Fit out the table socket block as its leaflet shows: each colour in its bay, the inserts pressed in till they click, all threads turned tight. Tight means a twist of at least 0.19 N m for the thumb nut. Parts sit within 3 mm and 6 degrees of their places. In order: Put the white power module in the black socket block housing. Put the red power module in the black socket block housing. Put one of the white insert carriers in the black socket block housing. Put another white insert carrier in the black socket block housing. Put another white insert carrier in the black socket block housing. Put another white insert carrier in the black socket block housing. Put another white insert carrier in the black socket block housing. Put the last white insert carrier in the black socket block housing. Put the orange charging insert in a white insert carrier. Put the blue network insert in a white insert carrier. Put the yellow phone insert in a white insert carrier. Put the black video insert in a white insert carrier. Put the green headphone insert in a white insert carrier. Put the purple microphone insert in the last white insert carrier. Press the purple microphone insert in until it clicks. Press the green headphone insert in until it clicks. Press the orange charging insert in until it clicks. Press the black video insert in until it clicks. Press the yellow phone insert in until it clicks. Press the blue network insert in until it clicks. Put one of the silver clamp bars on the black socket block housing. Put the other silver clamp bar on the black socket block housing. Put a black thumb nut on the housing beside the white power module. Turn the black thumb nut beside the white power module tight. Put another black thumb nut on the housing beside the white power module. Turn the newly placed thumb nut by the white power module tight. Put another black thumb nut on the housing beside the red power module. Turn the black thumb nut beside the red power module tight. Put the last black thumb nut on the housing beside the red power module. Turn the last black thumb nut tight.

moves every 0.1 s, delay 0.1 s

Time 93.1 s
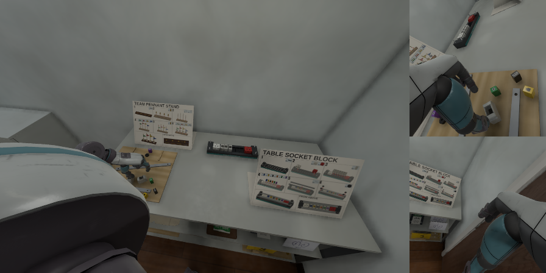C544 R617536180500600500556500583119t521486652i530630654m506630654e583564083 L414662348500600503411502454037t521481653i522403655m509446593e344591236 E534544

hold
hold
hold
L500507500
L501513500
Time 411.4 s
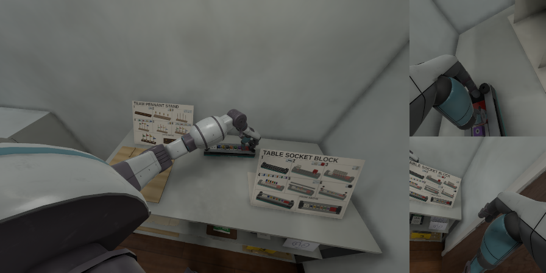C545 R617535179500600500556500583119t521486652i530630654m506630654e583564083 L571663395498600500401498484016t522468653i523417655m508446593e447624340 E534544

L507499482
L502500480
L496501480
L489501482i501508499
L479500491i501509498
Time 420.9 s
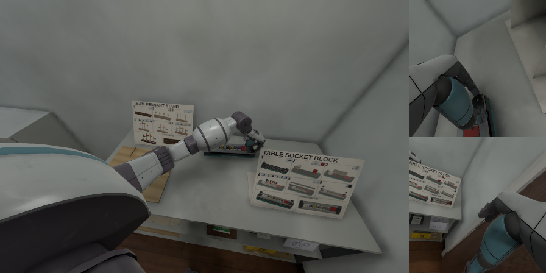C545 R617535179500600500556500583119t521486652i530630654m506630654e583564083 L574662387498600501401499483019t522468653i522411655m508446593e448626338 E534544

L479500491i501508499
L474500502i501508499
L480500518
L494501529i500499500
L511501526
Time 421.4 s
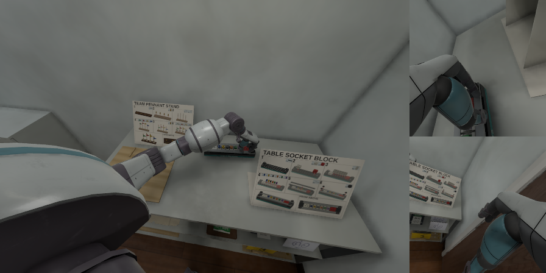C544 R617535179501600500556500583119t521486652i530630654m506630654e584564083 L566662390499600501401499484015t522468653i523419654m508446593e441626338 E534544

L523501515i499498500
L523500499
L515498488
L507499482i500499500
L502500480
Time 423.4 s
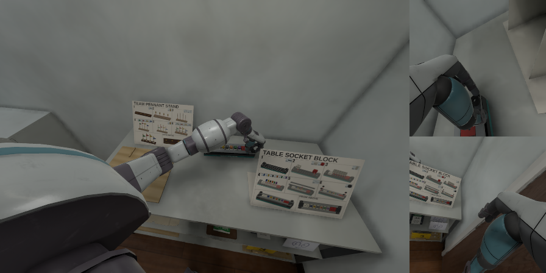C545 R617535179500600500556500583119t521486652i530630654m506630654e583564083 L573662385499600501401499483019t522468653i522412655m508446593e446627338 E534544

L474501502i501507499
L481499519i500503499
L494501529i500499500
L511501526
L523500515
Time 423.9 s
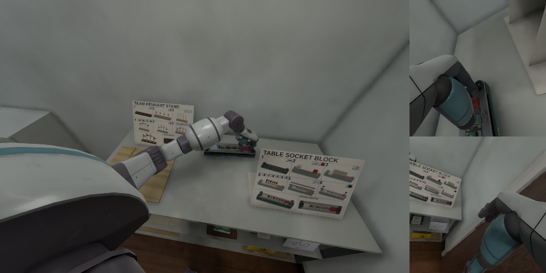C545 R617535179501600500556500583119t521486652i530630654m506630654e584564083 L566662393499600501401499483016t522468653i523418654m508446593e442625339 E534544

L523500499i499499500
L515499487
L508500480
L505500480
L505502483
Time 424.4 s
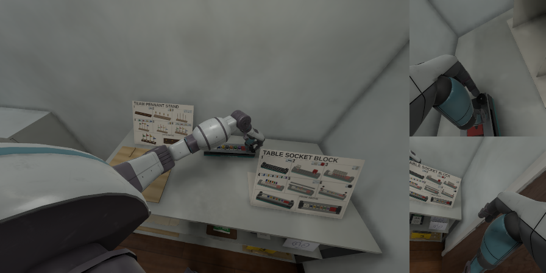C545 R617535179500600500556500583119t521486652i530630654m506630654e583564083 L576662389499600501401499483018t522468653i522413655m508446593e450626339 E534544

L506501489
hold
hold
L500500500
hold
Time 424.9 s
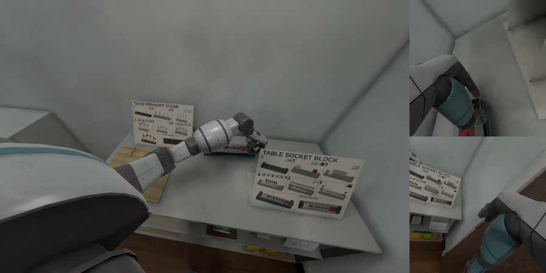C545 R617535179500600500556500583119t521486652i530630654m506630654e583564083 L577662386498600501401498483017t522468653i523416655m508446593e450626338 E534544

L500500501500499500500i500499500
L500501509498491497500
L501501516496481494500
L499501513493473494500
L498501506491468494500
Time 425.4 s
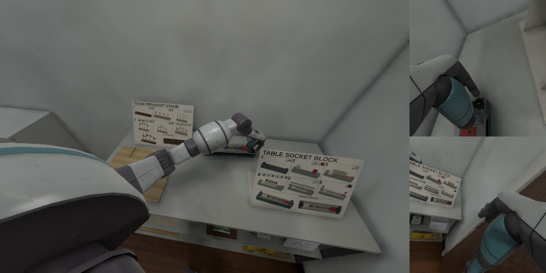C545 R617535179500600500556500583119t521486652i530630654m506630654e583564083 L577662390504600496406502465017t522468653i523415655m508446593e450628336 E534544

L497501502491466493500
L497501500492465493500
L497501499493466492500
L497502498494469492500
L497506499497477494500
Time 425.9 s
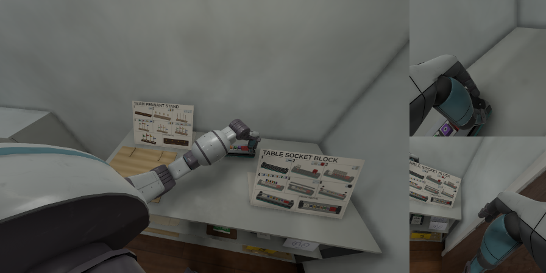C545 R617535179500600500556500583119t521486652i530630654m506630654e583564083 L577663391527595487450502414017t522468653i523415655m508446593e452642319 E534544

L498507499499486497500
L499505499500494499500
L500502500
hold
hold
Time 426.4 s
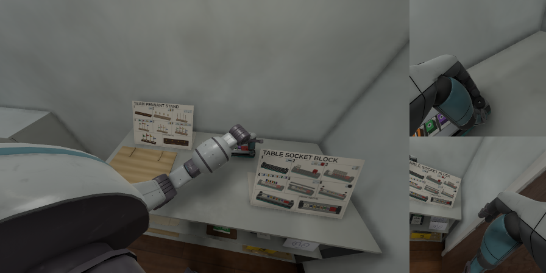C545 R617535179500600500556500583119t521486652i530630654m506630654e583564083 L576664391531594490461503408017t522468653i523415655m508446593e453645315 E534544

L500501500t500498500i500501500
L501501500t499495500i500504500
hold
Lt499496500i500504500
Lt500496500i500504500
Lt500501500i500504500
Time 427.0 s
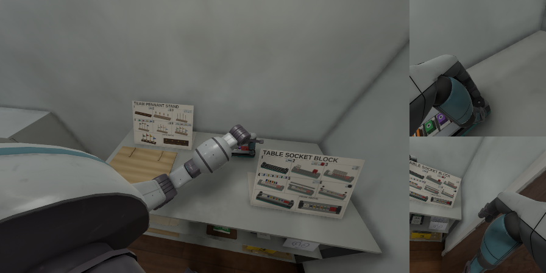C545 R617535179500600500556500583119t521486652i530630654m506630654e583564083 L577665391531594490461503408010t521463653i523419655m508446593e453645315 E534544

Li500504500
Lt500499500i500501500
Lt502486496i502512496m500500498
Lt503473491i504524491m500501496
L500500500500503500500t504465486i506532486
L500499501500507500500t504467487m500500496
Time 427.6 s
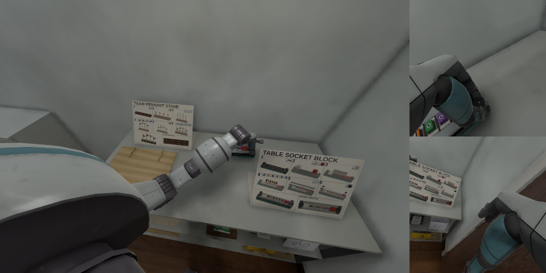C545 R617535179500600500556500583119t521486652i530630654m506630654e583564083 L577665391531594490460503408006t521461653i524424654m508446590e452645315 E534544

L500499501500509500500m500500496
L500500501500510500500m500500496
L501499501500511500500m500500496
L501499501500512500500
L501500501500513500500m500500496
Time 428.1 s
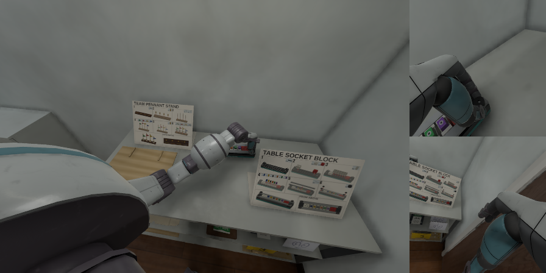C545 R617535179500600500556500583119t521486652i530630654m506630654e583564083 L577665391528595485444503417005t523461653i524424654m509446584e450641321 E534544

L501500501499514500500
L501499501499513499500m500499497
L501500501499513499500
L501499501500513500500
L501499501500511500500
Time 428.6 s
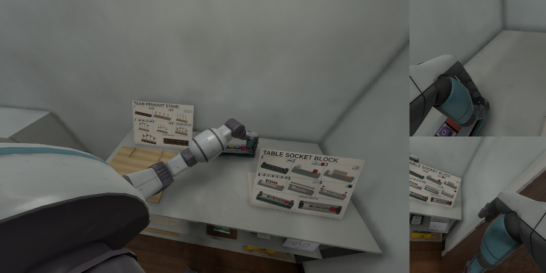C545 R617535179500600500556500583119t521486652i530630654m506630654e583564083 L577665391523595478426503433006t524461653i524424654m509445580e448636328 E534544

L501499500500509500500t500467487m500499499
L501499500499507500500
L501500500499506500500
L501500500500505500500t498467487
L501499500500504500500
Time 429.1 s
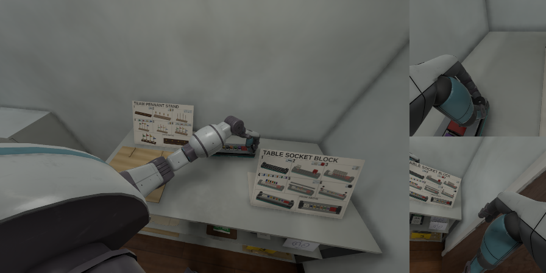C545 R617535179500600500556500583119t521486652i530630654m506630654e583564083 L577665392520595476418503443007t525461653i524424654m509444579e449634330 E534544

hold
hold
Lt497475491i504524491
L501500499500500500500t499491498i502508498
Lt500501500i500499500
hold
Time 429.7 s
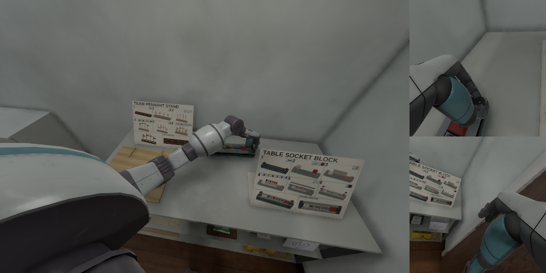C545 R617535179500600500556500583119t521486652i530630654m506630654e583564083 L577665392520595475417503445008t525462653i524424654m509444579e449634331 E534544

L500500500i500499500
L500498500t500500499
L500489500t500502500i500498500
L500476501t499507500i499493500m500502503
L500459501t497510500i498488500m500501504
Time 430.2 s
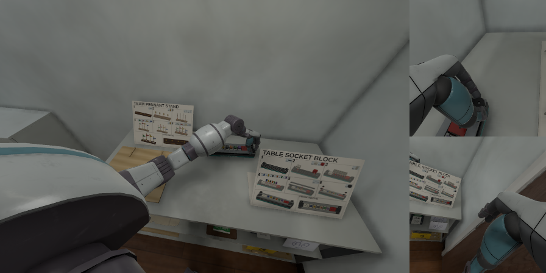C545 R617535179500600500556500583119t521486652i530630654m506630654e583564083 L577663391520595475416503445011t525464653i524421654m509444579e449633331 E534544

L500447500t497511500i498487500m500502509
L500442501t498511500i499488500m500501509
L500444501t498509500i499491500m500500508
L500452501t499506500i500495500m500499505
L500461500499501500500
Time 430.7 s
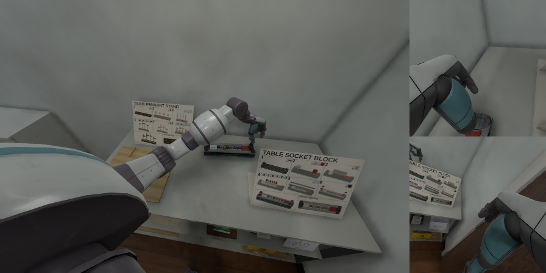C545 R617535179500600500556500583119t521486652i530630654m506630654e583564083 L577633392520595476417503445036t522480653i521402655m509446591e451624341 E534544

L500473500
L500482501
L500492500
hold
hold
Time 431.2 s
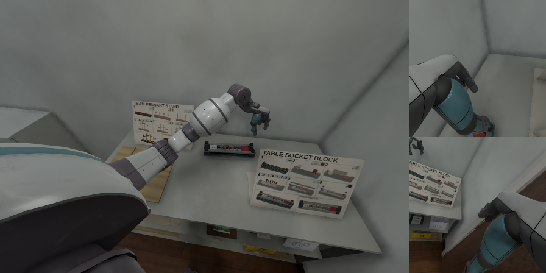C545 R617535179500600500556500583119t521486652i530630654m506630654e583564083 L577622392520595475416503446038t522482653i522402655m509446592e453621343 E534544

hold
hold
hold
hold
hold
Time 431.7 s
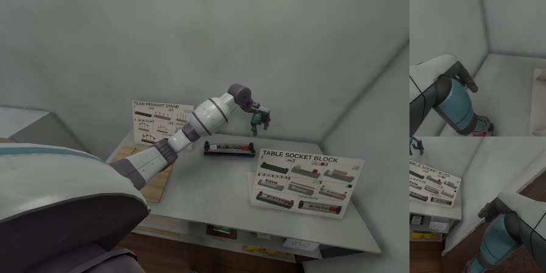C545 R617535179500600500556500583119t521486652i530630654m506630654e583564083 L577622392520595475416503446038t522482653i522402655m509446592e453621343 E534544

hold
hold
hold
hold
hold
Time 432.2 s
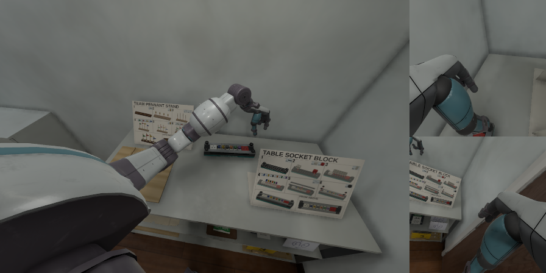C545 R617535179500600500556500583119t521486652i530630654m506630654e583564083 L577622392520595475416503446038t522482653i522402655m509446592e453621343 E534544

done
